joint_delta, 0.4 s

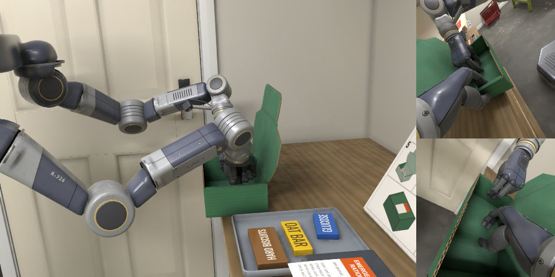R joints -16 52 -4 57 36 -87 -56, 564 67 839, 2 4 -100, 18 98 5, 27, tips 14 26 124, 24 69 125, 6 69 125, -10 40 66, -21 39 59. L joints 39 65 -58 63 88 -91 -71, 551 203 865, 3 -1 -100, -6 100 -1, 4, tips 14 -41 123, 23 -60 123, 6 -61 123, -10 -44 56, -22 -42 51. Torso joints 504. Base. Camera 471 -860 1247, 3 96 -27, 100 -5 -6

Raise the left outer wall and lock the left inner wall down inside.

R505525505450509513479505t502495501i501500500m500500500r500500500l500500500 L466527493438513505490496t504477489i499506498m500508497r500500501l500500501 B500500500
